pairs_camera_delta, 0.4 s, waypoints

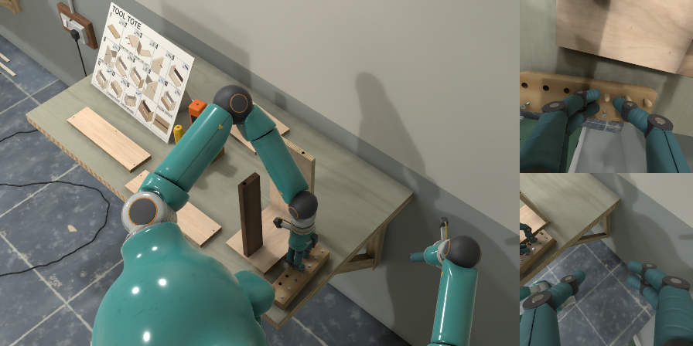R 410 200 1653, -3 15 99, 100 -9 4, 60, tips 0 -39 146, 12 38 147, -12 38 147. L 114 231 1857, 4 65 76, 56 -64 53, 17, tips 0 18 145, 12 -16 146, -12 -17 146. Base. Camera 1605, -3 -65 -76

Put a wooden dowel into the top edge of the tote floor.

R: position x=+0 y=+0 z=+0 grip=+1 thumb thumb_x=+0 thumb_y=+0 thumb_z=+0 index index_x=+0 index_y=+0 index_z=+0 middle middle_x=+0 middle_y=+0 middle_z=+0 | L: position x=+0 y=-1 z=-2 grip=-12 thumb thumb_x=+0 thumb_y=-7 thumb_z=+0 index index_x=+0 index_y=+6 index_z=+0 middle middle_x=+0 middle_y=+6 middle_z=+0 | base forward=+0 left=+0 turn_left=+0.0
